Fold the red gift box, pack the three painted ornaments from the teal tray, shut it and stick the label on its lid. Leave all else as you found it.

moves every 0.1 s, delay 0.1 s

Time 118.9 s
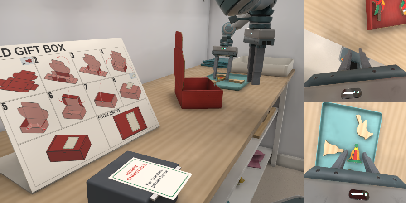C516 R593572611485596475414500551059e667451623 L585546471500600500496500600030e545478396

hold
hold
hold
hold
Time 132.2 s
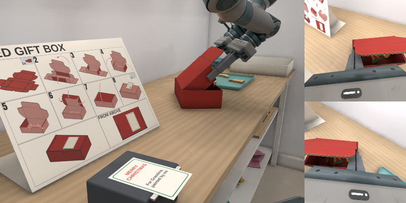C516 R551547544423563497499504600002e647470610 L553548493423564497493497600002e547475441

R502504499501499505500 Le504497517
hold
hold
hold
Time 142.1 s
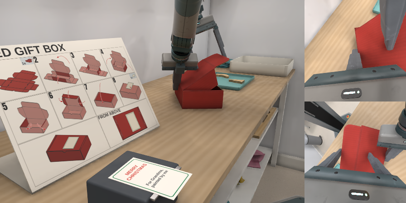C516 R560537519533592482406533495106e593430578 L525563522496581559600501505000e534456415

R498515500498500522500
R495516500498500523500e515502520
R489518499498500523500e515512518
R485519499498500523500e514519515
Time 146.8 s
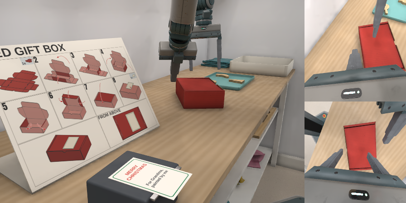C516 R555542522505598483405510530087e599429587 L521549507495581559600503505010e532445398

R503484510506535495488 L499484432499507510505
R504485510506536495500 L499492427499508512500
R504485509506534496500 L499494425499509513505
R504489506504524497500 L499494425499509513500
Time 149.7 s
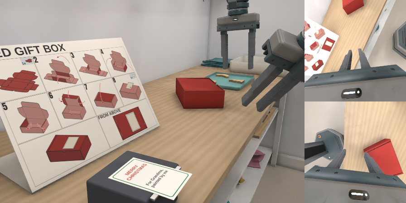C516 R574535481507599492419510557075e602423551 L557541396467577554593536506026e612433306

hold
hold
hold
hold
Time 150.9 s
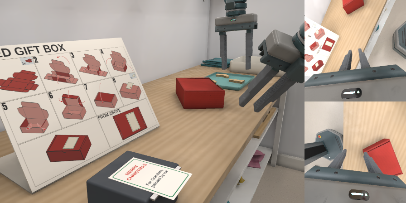C516 R573536482507599491420511559067e601423552 L556542395467578554593537504035e612432305

R471499530503518498500 L472497451496508512500
R475499526503516499492e500502500 L475497455496507511507e498488502
R472498529503517499500e499501498 L473497451496507512500e503495498
R467498534504520499492 L470497443495508513508
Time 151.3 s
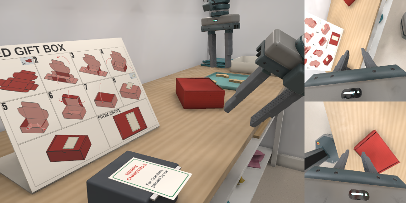C516 R562536493508599494436510576051e602424554 L545541377461574554586550494049e612424305

R463498537505523499500 L466497436495509514500
R462499539505524499492 L464496434495510515507e514523491
R461498539505524499500 L463496434495510516500e521536488
R462498540505524499492 L465497432494509516503e517540492
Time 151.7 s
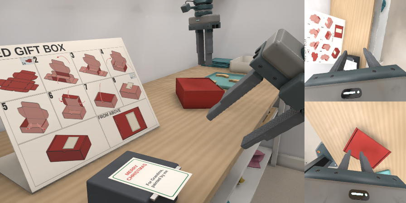C516 R549535505508600497458506591035e602425553 L533540356455570555575563482064e614426303

R462497539505524499500 L466503445495508514500e500538506
R463498538505524499500 L468511467496506510500e485535518
R473499528503517499500 L476511488497503506500
R486500516502509500500 L486506498498501504500
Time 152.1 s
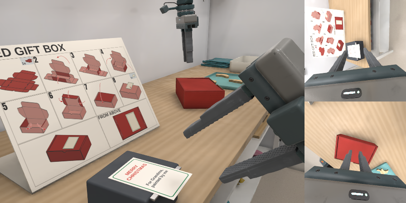C516 R533535520511599500490501600027e599432545 L519542336450565557561573470067e615441305

hold
hold
hold
hold
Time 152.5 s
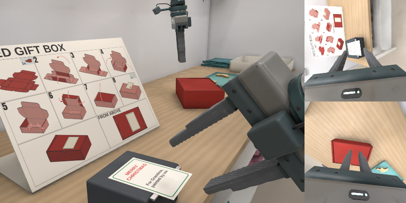C516 R531535522511599500495500600027e599432545 L516544335448565556559574469067e615442305

hold
R500500501 L500499502
R500500502 L499499502
R501500502
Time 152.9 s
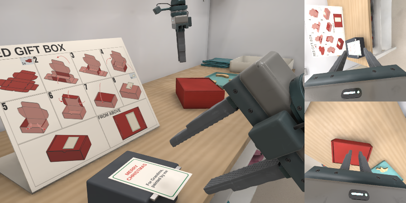C516 R531535522510599501495500600027e599432544 L516544335448565556559574469067e615443305

hold
L501498501
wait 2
L496505506
L490512511500500499500
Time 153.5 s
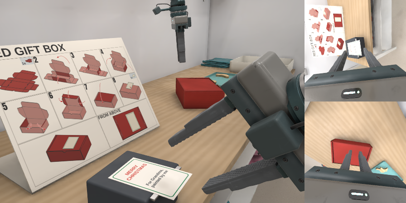C516 R531535523510599501495500600027e599433544 L516544336448565556559574469067e614443306

L487517515
L487517515
L489513513
L493510511500500500460
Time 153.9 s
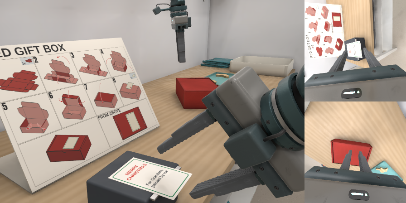C516 R531535523510599501495500600027e599433544 L511549340449565556560574469067e609448311

L498503505500500501460
L503498502500500501460
L504495500500500500465
hold
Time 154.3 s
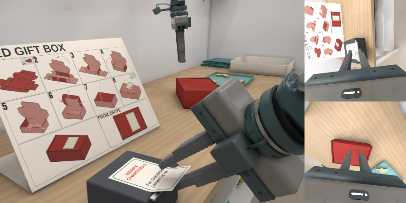C516 R531535523510599501494500600027e599432544 L510552342449565557559574469026e608451314

L502498500500500500500
hold
hold
L502498501
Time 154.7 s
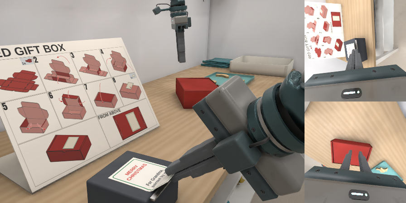C516 R531535523510599501495500600027e599432544 L510551342449565557559574469000e608450313

hold
hold
hold
Le502509501
Le505512500
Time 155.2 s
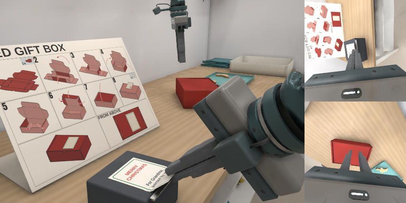C516 R531535523510599501495500600027e599432544 L510551342449565557559574469000e608450313

Le506513500
Le506513500
Le506513501
Le505514501
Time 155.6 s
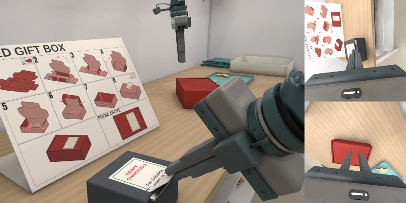C516 R531535523510599501494500600027e599432544 L510551342449565556559574469000e611453312

Le505513502
L499491502
L496481503
L497466503503500505500
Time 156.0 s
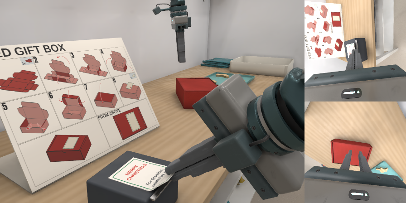C516 R531535523510599501494500600027e599432544 L510549342449565556560574469000e614455310

L502454500505500510500
L514450504508499515500
L526452513509498517500
L530464533507496514500
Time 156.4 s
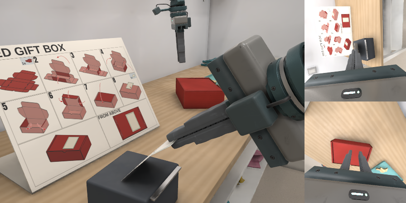C516 R531535523510599501494500600027e599432544 L513534344440552560548584476000e625451300

L526477554504495509500
L520489571502495504500
L517496577501494502500
L516499578501494501500
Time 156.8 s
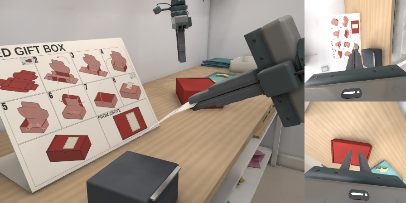C516 R531535523510599501495500600027e599433544 L520528362432545558543588481000e633451296

L517499577501494501500
L518498576500494501500
L518498577500494501500
L517498577501494501500
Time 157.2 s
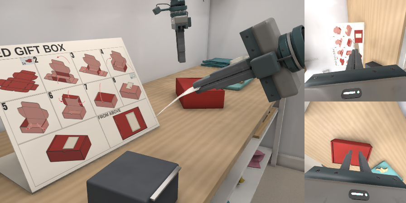C516 R531535523510599501494500600027e599433544 L525528389428544553543589485000e633462300

L516499577501494501500
L516499577500494501500e481546544
L516499577500493501500
L516498577500493501500
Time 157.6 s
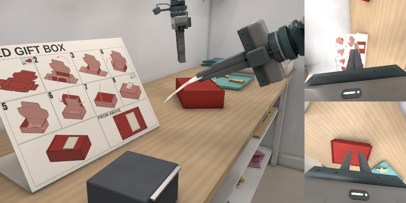C516 R531535523510599501495500600027e599433544 L531529419423543547543589489000e628483317

L517498577500493500500
L517498577500494500500
L517498577500494501500
L517499577500494501500e489538578
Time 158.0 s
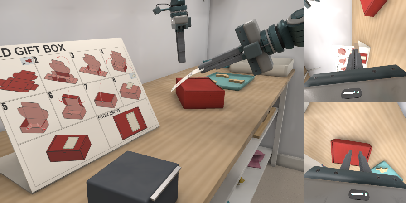C516 R531535523510599501494500600027e599432544 L536528443420543541544589492000e624495334

L517499577500493501500e492534582
L517498576500493501500e495528585
L517499576500493500500
L517499576500494500500
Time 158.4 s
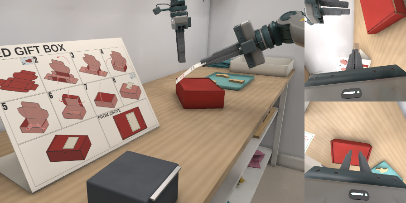C516 R531535523510599501494500600027e599433544 L542528470416542534544590495000e621508362

L517499576500494501500
L517498576500494501500e507505587
L517498576500494501500e509499587
L517499574501494501500e509492585
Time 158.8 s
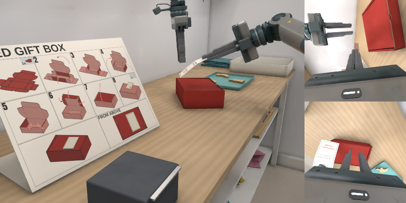C516 R531535523510599501495500600027e599432544 L548528501413542527543590499000e624513401

L517502572500494501500e507485580
L512510557500495502500e507485564
L506522538500497505500e505488543
L502525518e502493521
